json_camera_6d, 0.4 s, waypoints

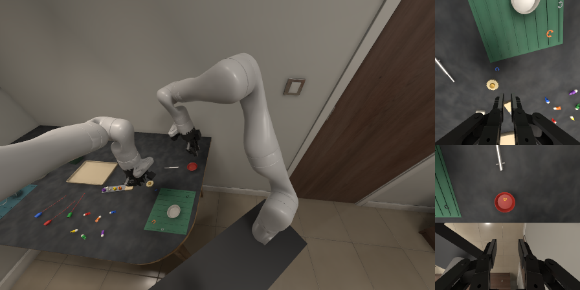R -114 26 765, 21 71 67, 10 -70 71, 37. L -351 163 663, -12 68 72, -36 65 -67, 11. Camera 709, 0 -71 -70
{"right": {"position": [-0.114, 0.026, 0.765], "rotation": [-0.973, 0.076, 0.218, 0.103, -0.700, 0.706], "gripper": 0.037}, "left": {"position": [-0.351, 0.163, 0.663], "rotation": [0.927, 0.338, -0.165, -0.356, 0.650, -0.672], "gripper": 0.011}}

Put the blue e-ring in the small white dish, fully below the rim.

{"right": {"position": [-0.076, -0.011, 0.731], "rotation": [-0.994, -0.048, 0.096, 0.102, -0.701, 0.706], "gripper": 0.085}, "left": {"position": [-0.343, 0.200, 0.734], "rotation": [0.976, 0.216, 0.042, -0.124, 0.700, -0.703], "gripper": 0.000}}
